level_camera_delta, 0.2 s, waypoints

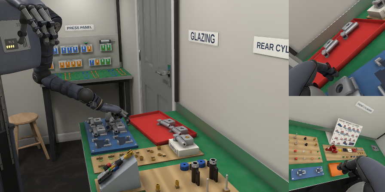R -280 55 758, 0 100 0, 90 0 -44, 96, tips 15 -12 123, 21 106 124, 4 106 125, -13 107 122, -28 104 102. L -148 532 1339, 20 98 5, -94 21 -25, 84, tips 15 3 125, 24 -95 126, 7 -96 126, -10 -40 66, -21 -39 59. Base. Camera 566, -1 27 96, 100 3 0

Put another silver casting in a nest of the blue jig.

R500500500 L503481501500500500499t500500500i500499500m500500500r500500500l500500500 B500500500
